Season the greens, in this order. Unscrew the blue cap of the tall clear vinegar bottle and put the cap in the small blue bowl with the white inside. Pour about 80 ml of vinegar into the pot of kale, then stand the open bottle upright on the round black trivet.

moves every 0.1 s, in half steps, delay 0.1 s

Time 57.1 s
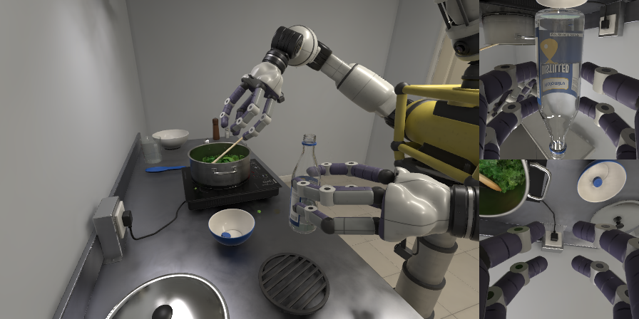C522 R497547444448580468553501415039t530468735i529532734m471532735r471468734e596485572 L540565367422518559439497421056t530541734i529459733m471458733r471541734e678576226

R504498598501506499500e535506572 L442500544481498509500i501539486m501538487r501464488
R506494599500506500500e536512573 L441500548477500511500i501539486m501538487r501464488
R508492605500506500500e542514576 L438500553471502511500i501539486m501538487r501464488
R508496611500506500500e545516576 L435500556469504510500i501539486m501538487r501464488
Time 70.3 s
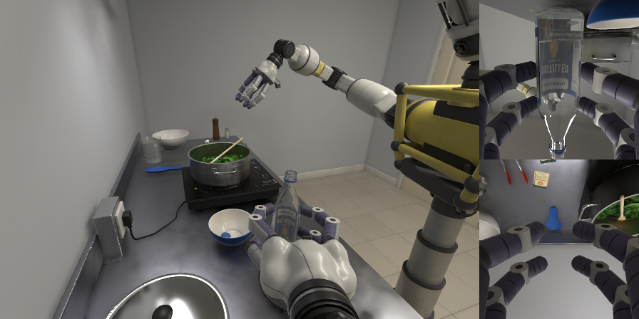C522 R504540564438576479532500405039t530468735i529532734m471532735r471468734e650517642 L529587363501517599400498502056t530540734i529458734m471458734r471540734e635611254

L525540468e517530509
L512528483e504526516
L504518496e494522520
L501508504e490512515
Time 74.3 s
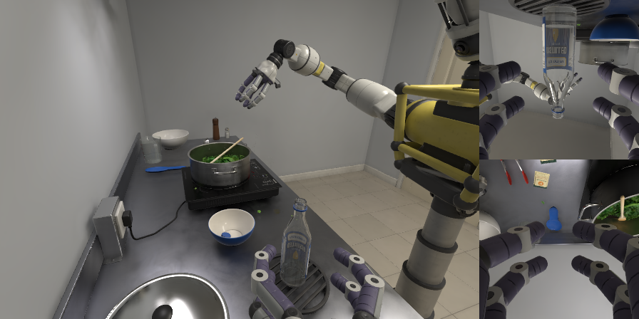C522 R504540564438576479532500405039t530468735i529532734m471532735r471468734e649516642 L533592334505516599400500505111t530568734i529432734m471431734r471568734e641615253

L498488469
hold
L500498497
hold
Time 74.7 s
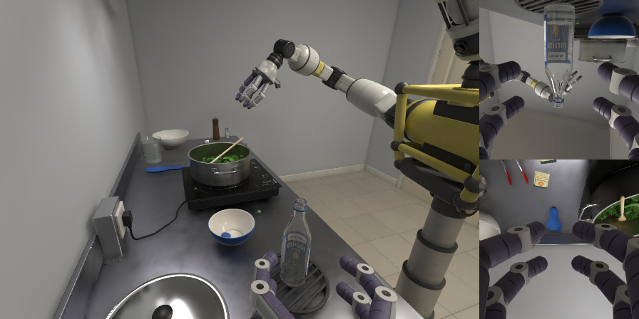C522 R504540564438576479532500405039t530468735i529532734m471532735r471468734e649516642 L532590328505516599400500505111t530568734i529432734m471431734r471569734e640612252

hold
hold
hold
hold
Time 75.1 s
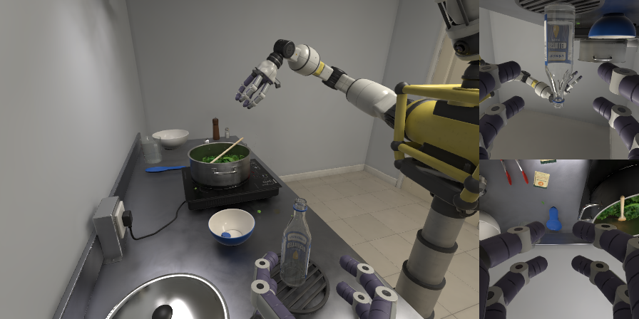C522 R504540564438576479532500405039t530468735i529532734m471532735r471468734e649516642 L532590328505516599400500505111t530568734i529432734m471431734r471569734e640612252

hold
hold
hold
hold
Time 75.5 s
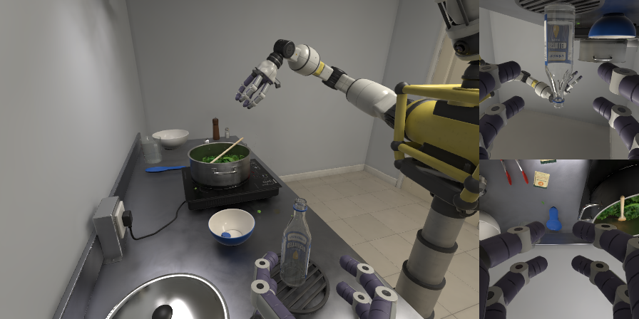C522 R504540564438576479532500405039t530468735i529532734m471532735r471468734e649516642 L532590328505516599400500505111t530568734i529432734m471431734r471569734e640612252

hold
hold
hold
hold
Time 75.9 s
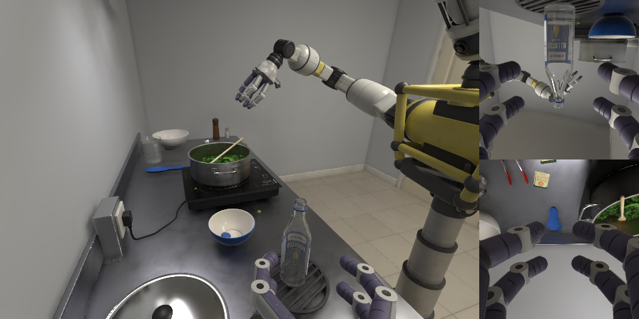C522 R504540564438576479532500405039t530468735i529532734m471532735r471468734e649516642 L532590328505516599400500505111t530568734i529432734m471431734r471569734e640612252

hold
hold
hold
hold
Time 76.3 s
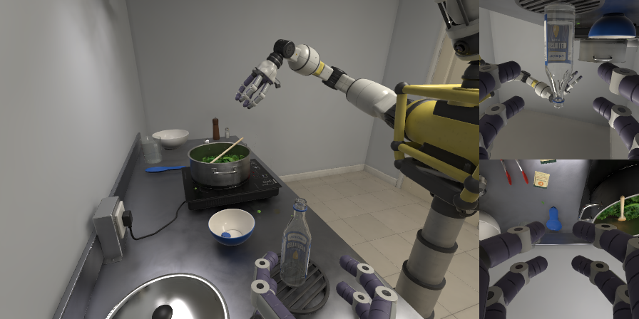C522 R504540564438576479532500405039t530468735i529532734m471532735r471468734e649516642 L532590328505516599400500505111t530568734i529432734m471431734r471569734e640612252

done
